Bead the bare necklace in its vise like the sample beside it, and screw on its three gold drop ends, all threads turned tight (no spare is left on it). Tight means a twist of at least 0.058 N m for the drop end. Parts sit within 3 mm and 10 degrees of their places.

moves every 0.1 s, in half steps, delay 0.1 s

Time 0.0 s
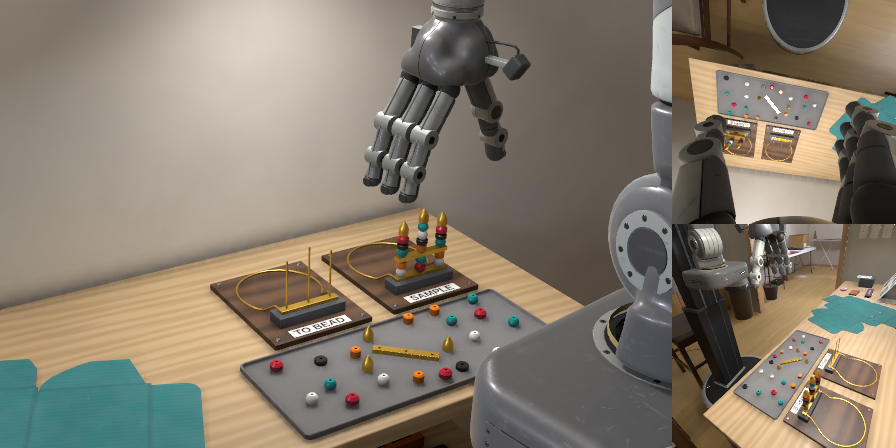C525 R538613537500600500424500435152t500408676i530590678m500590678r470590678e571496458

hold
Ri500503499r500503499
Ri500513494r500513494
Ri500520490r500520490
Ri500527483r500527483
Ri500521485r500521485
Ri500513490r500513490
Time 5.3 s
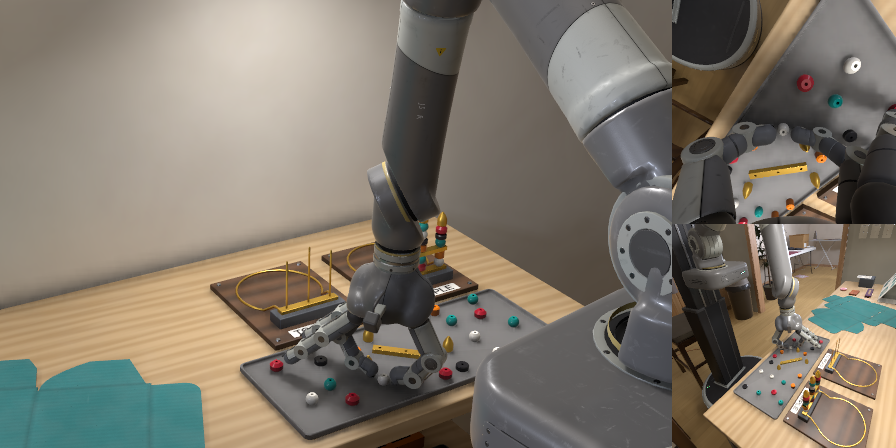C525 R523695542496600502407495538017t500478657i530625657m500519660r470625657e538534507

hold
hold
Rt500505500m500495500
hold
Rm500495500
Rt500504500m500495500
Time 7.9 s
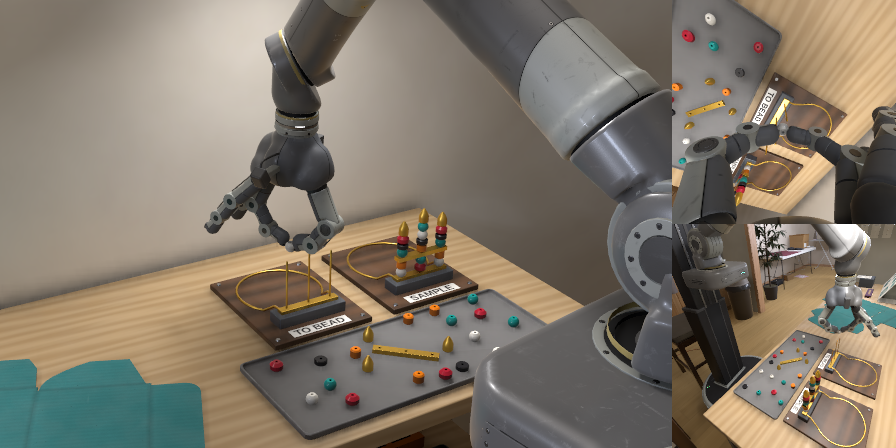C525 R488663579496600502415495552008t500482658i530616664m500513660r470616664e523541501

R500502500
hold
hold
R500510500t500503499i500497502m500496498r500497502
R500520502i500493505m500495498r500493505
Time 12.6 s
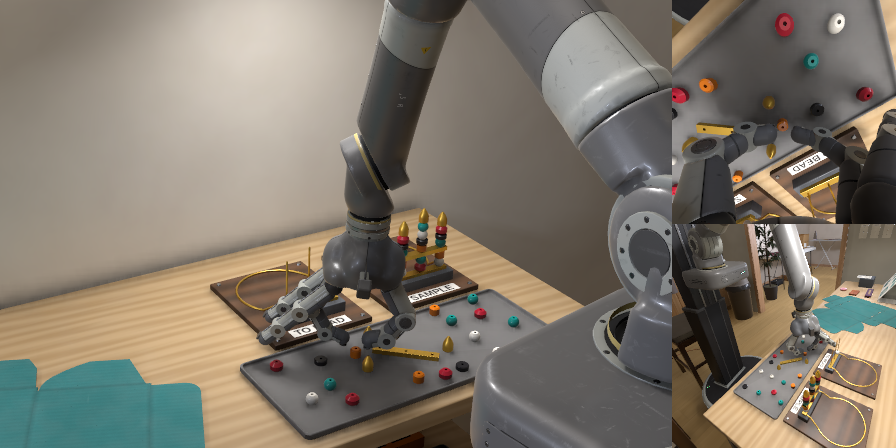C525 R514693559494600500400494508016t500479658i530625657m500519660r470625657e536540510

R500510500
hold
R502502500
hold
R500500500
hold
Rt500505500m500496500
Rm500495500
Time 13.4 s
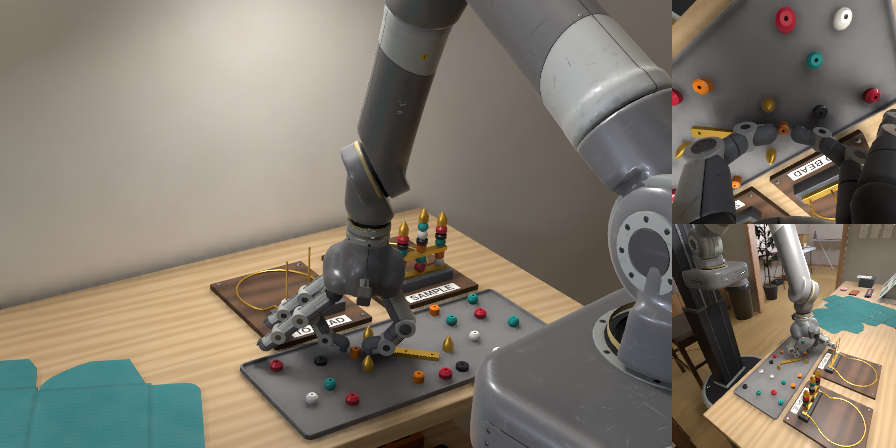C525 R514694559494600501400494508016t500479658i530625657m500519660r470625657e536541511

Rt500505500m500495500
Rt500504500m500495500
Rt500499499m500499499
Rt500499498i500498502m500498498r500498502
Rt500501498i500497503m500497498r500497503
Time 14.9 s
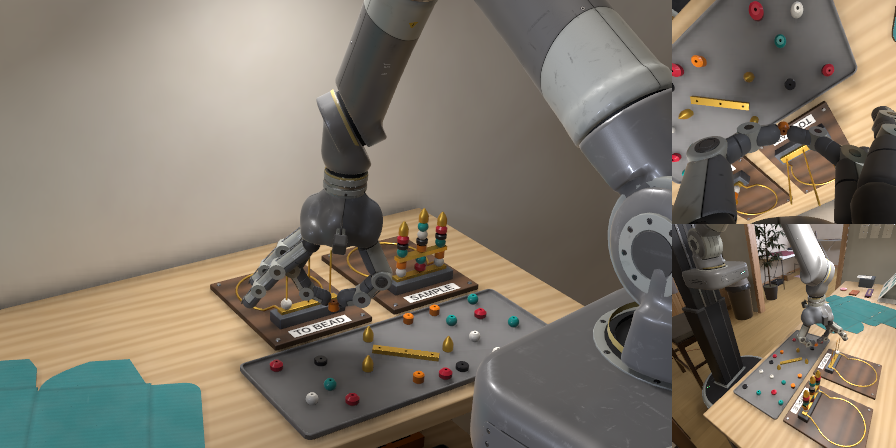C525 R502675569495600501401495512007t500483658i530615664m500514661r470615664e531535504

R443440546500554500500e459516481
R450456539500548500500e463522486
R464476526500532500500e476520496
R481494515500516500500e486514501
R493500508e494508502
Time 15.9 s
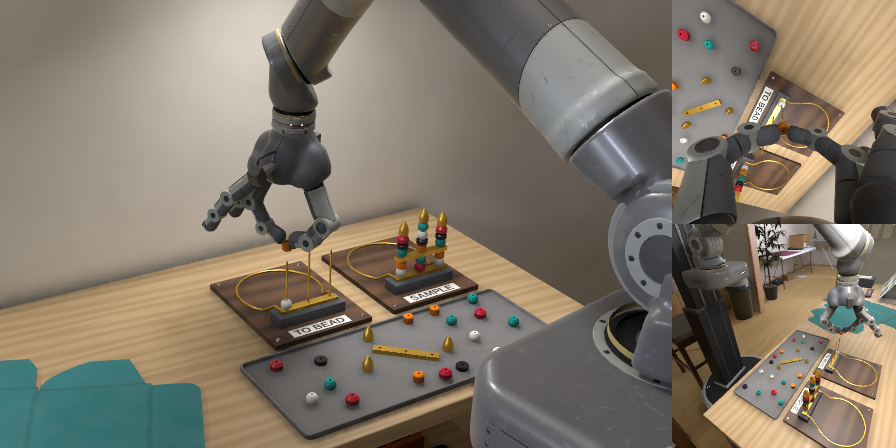C525 R488663580496600503415495552007t500483658i530615664m500514661r470615664e523541501

R500524500i500497503m500496497r500497503
R500522500t500502499i500497502r500497502
R502534500
R500550500
R500564500i500499501r500499501
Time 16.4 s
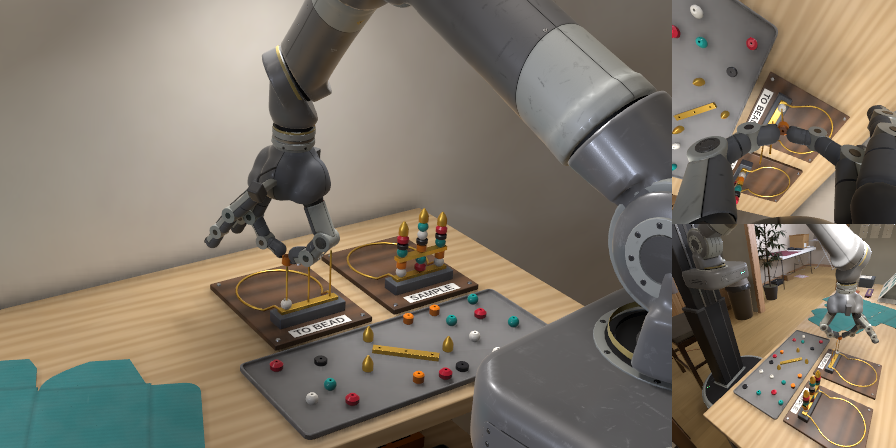C525 R488671580496600503414495552007t500483659i530611667m500513660r470611667e522546504

R500566500
R500544500
R500520500
hold
hold
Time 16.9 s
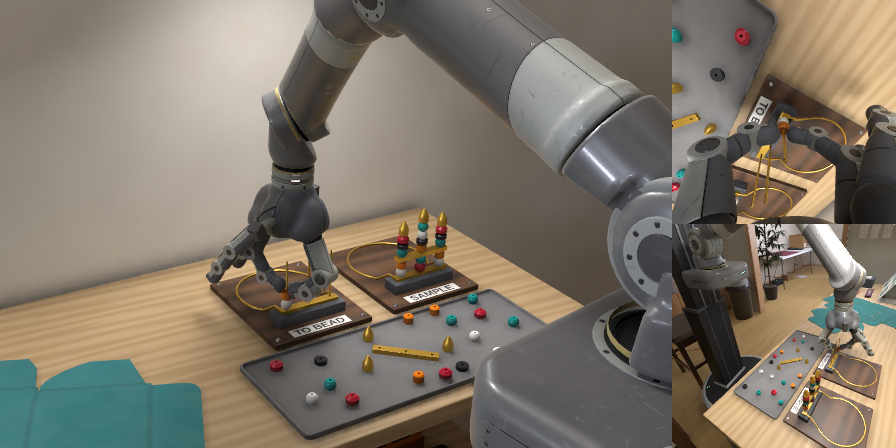C525 R488683580496600503414495552007t500483659i530611668m500513660r470611668e521552507

hold
R500498500t500501499m500498499
R500496500t500501500m500499500
R500486500t500498500m500502500
R500474500t500497500m500503500
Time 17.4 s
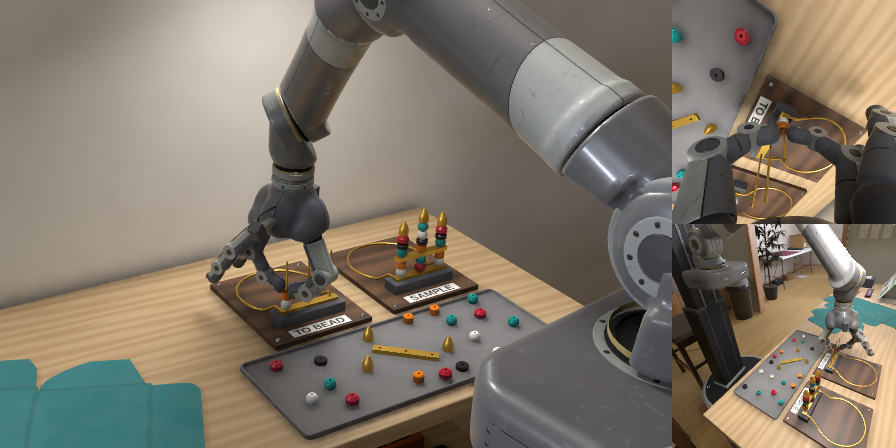C525 R488682580496600503414495552008t500483659i530611668m500514660r470611668e521551507

R502454500t500495500i500502499m500505500r500502499
R500438498i500508494m500504500r500508494
R500432496t500498499i500510492m500503500r500510492
R499438492i500509492r500509492
R498464474500498500500i500507495r500507495
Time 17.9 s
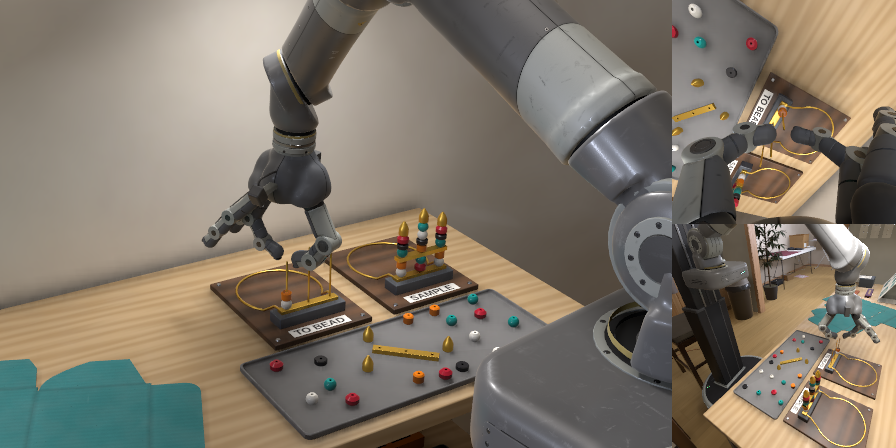C525 R488666579495600503414495551017t500478658i530620661m500519660r470620661e523541502

R497496454500494500500e494474472
R496528436498490500500i500503498r500503498
R493550424498488500500
R495566420500486498500
R495568422500486498500
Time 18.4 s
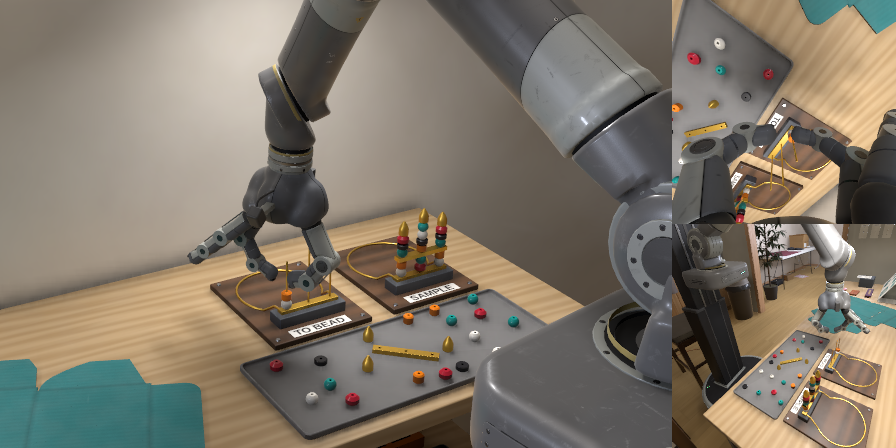C525 R487675561495600502410495543017t500478658i530625657m500519660r470625657e521537496

R496564434500488500500
R497558452500492500500
R500542470500496500500
R499526484500496500500
R500512494
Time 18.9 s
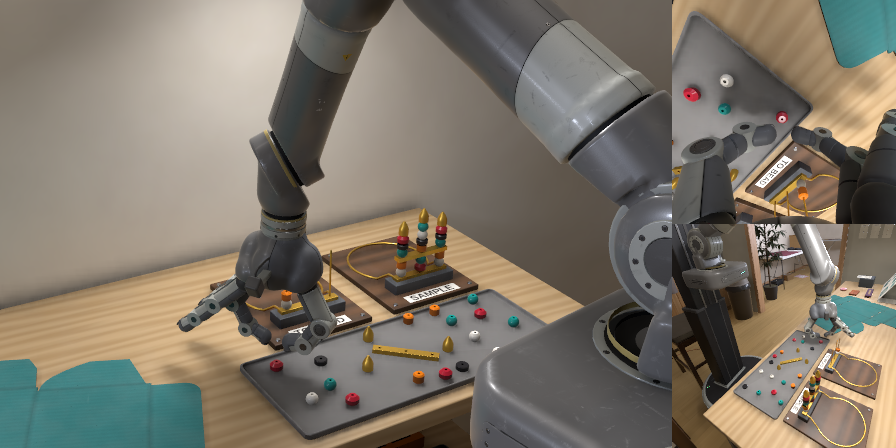C525 R486688549496600502407495536017t500478658i530625657m500519660r470625657e518540496

hold
hold
hold
R500514500
R500528502
R500526502
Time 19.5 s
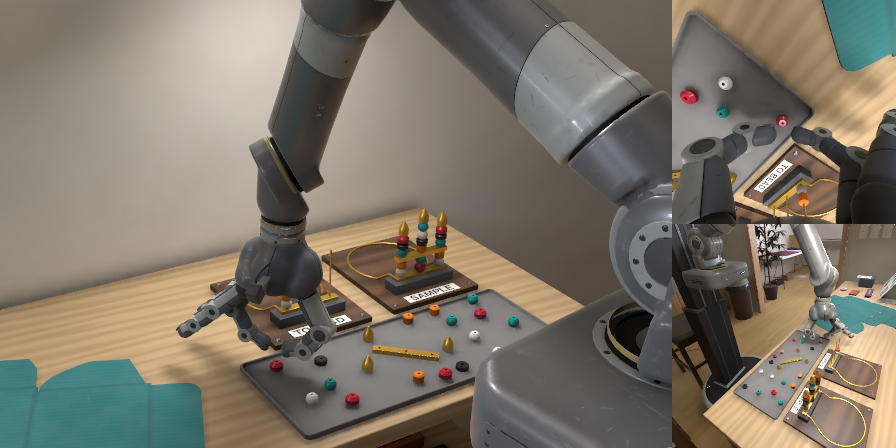C525 R486691549496600502407495536017t500478658i530625657m500519660r470625657e517543497

R500516500
R500510500
R500506500
hold
hold
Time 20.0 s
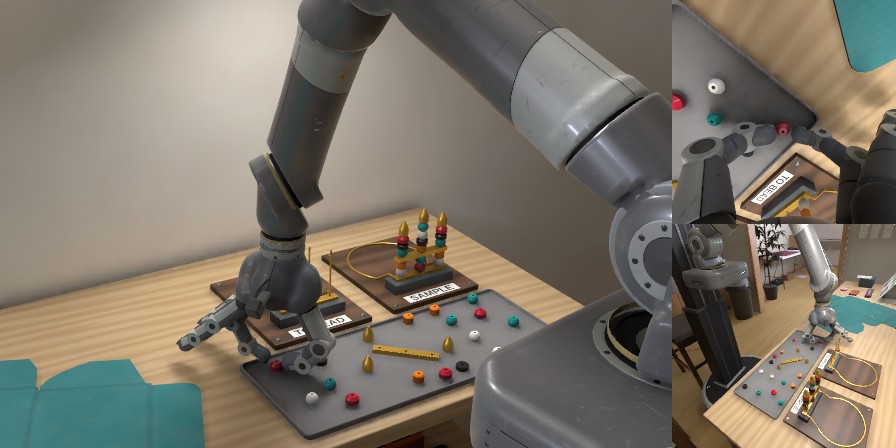C525 R486695549496600502407495536017t500478658i530625657m500519660r470625657e517545498

hold
Rt500505500m500495500
hold
Rm500495500
Rt500504500m500495500
Rt500500499i500499501m500498499r500499501
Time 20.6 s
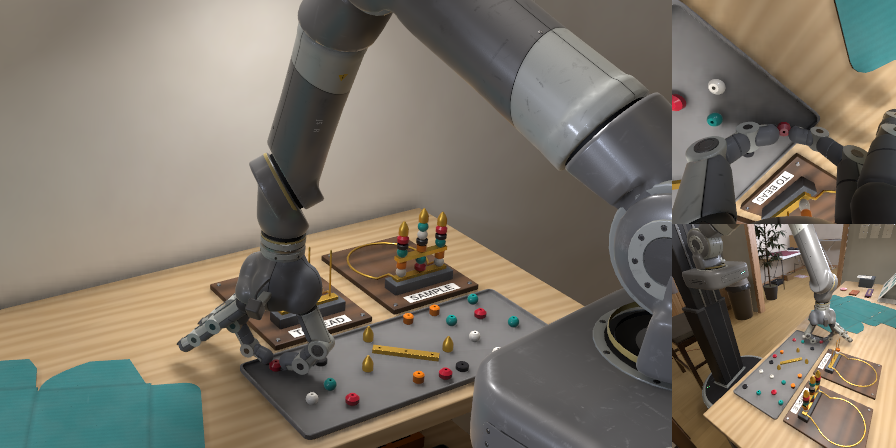C525 R486695549495600502407495536010t500482658i530625657m500516661r470625657e517545498

Ri500497502m500498498r500497502
Ri500496503r500496503
Ri500497503r500497503
R500494502i500495504m500498499r500495504
R500482502
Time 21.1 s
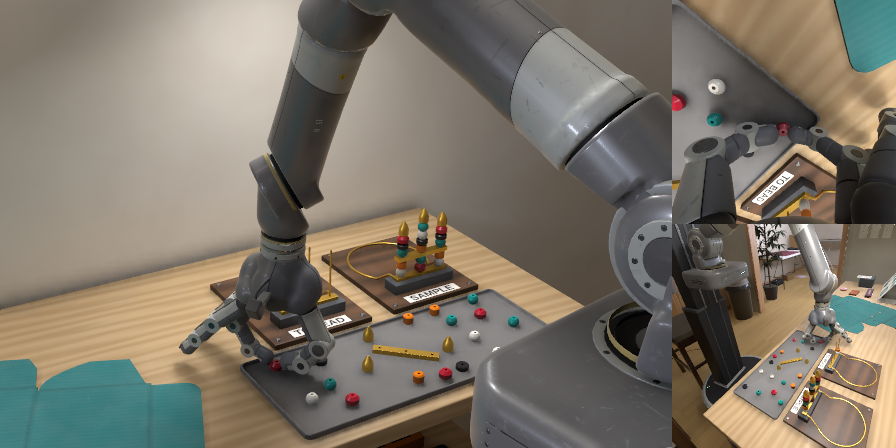C525 R486695549496600502407495536010t500481658i530621660m500515660r470621660e517545498

R505462516500502500500
R510444535500506500500
R516430557500510500500e520474499
R521422573500512500500t500502500i500499501r500499501e522478503
R523418583498512500500e525484510
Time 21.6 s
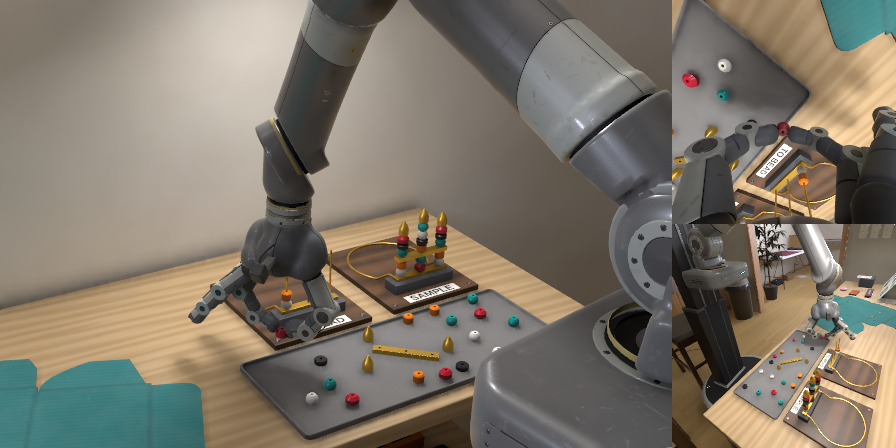C525 R489681559495600503409495541010t500481658i530616664m500515660r470616664e522538497

R523420587498514500500
R523428583500512500500
R521442573500510500500
R516460559
R510482539500504500500
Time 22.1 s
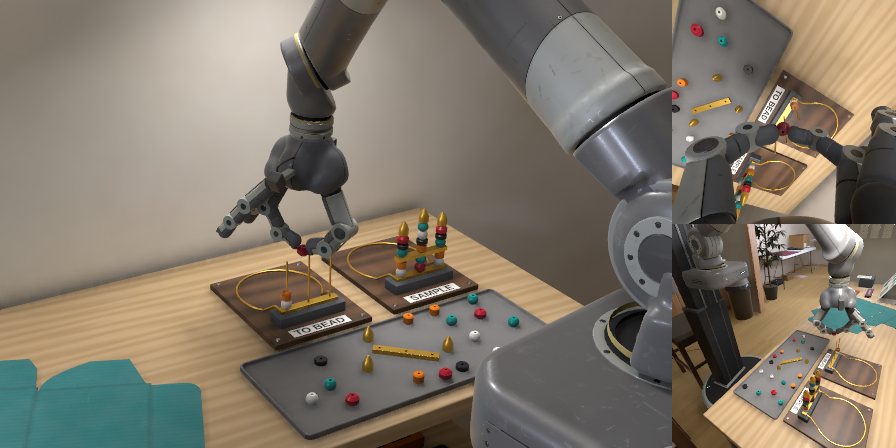C525 R495661581495600502414495551010t500481658i530616664m500515660r470616664e527538503

R505496522
hold
hold
hold
R500510500i500499501m500497499r500499501
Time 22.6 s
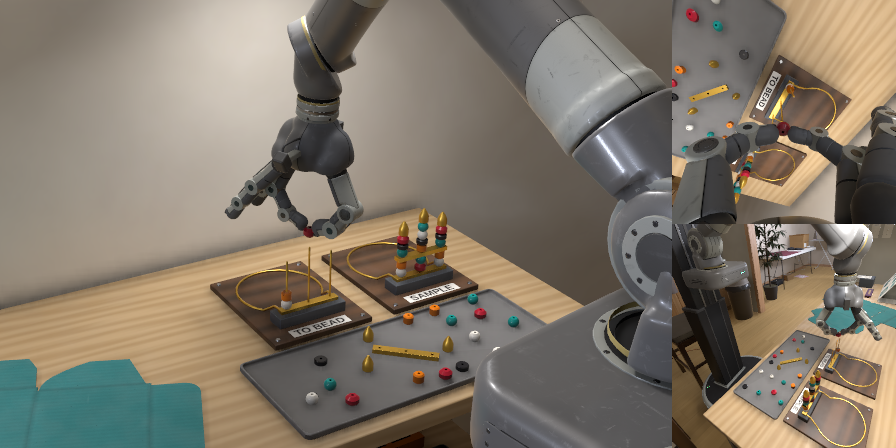C525 R496660585496600502415495552010t500481658i530616664m500515660r470616664e528539504

R500522500t500502498i500497502r500498502
R500524500
R500524500r500500499
R502532500t500502499i500498501r500502498
R502544500
